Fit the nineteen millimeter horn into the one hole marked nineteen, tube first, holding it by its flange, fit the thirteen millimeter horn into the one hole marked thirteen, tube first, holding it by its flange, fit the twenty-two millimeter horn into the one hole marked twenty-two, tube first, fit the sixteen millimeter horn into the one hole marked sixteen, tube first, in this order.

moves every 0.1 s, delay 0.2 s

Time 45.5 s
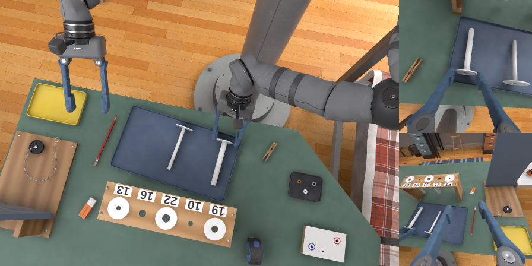C576 R438685311496564423400498503066e429647444 L526741306487588454404500528053e596641300

L498454499503491509500
L496455499504487512500
L494460497505486514500
L491465496505485515500
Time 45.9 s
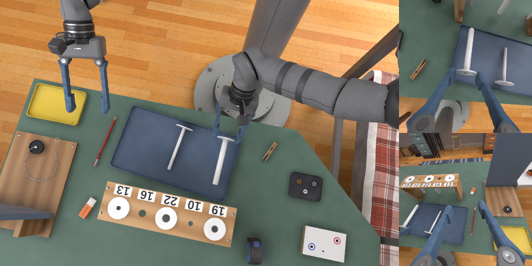C576 R438685311496564423400498503066e429647444 L526730305484588454403494522053e599633297

L489466494506485516500
L487467493507485515500
L485469491507485515500
L483471491507486515500
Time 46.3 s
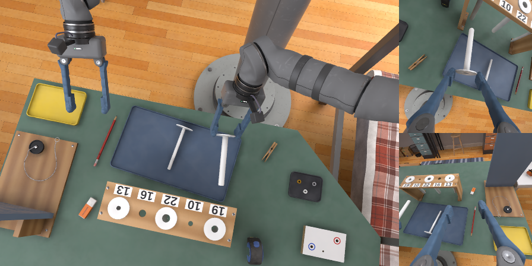C576 R438685311496564423400498503066e429647444 L523716304476587456403475503053e606628295

L482471490508486515500
L481471488508486515500
L481472487509486515500
L479474487509486515500
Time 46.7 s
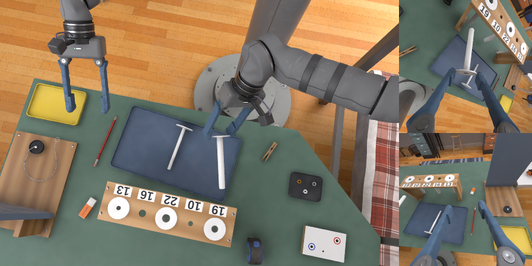C576 R438685311496564423400498503066e429647444 L518706301469586459409460485053e611625294

L478474487509486515500
L478475486510486514500
L478475486510486514500
L477476485511486514500
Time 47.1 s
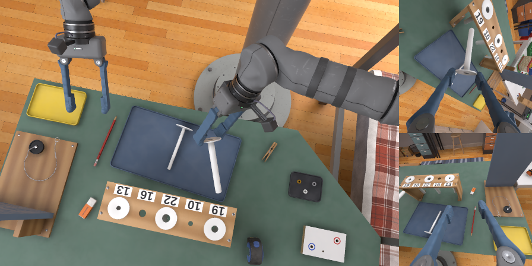C576 R438685311496564423400498503066e429647444 L510695296459583462425446462053e614625293

L476477485511486514500
L476478485511487514500
L476478485512487514500
L476478484512487513500
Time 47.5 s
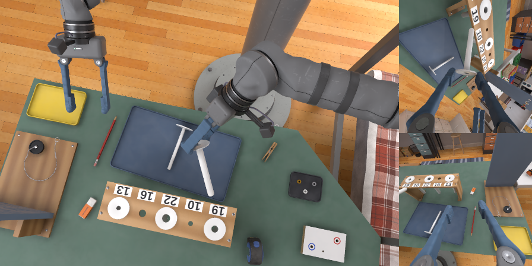C576 R438685311496564423400498503066e429647444 L501686291452580465443441442053e614626293

L476478484513487513500
L477478483513488513500
L477479483513488513500
L477479483513488513500
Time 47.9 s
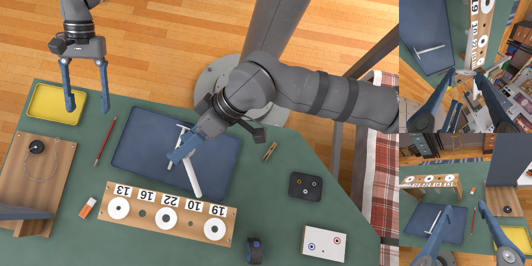C576 R438685311496564423400498504066e429647444 L493678285444577469464444426053e612628294

L476480482514488513500
L477480481514488512500
L477481480515489512500
L478481479515489512500
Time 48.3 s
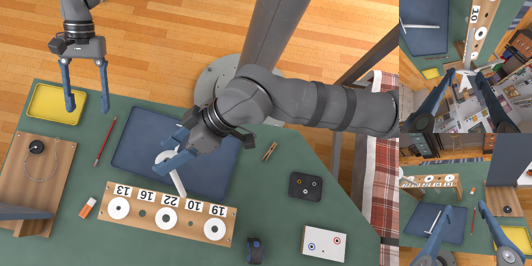C576 R438685311496564423400498504066e429647444 L484670278437572472485454413053e609630295

L479483478516489512500
L479485476516489511500
L480488474516489511500
L483492469515490511500
